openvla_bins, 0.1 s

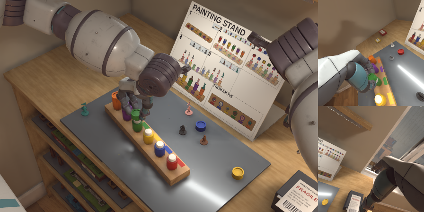R 324 -7 862, 9 65 75, 82 -48 32, 119, tips 21 -14 152, 30 130 154, 6 130 155. L -66 16 1240, -1 72 70, 71 49 -50, 23, tips 22 -36 153, 34 -79 155, 9 -80 155. Camera 997, 0 -72 -70

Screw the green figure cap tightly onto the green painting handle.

128 128 128 128 128 128 255 128 128 128 128 128 128 128 128 128 128 130 130 128 128 128 16 128 128 128 128 128 128 128 128 128
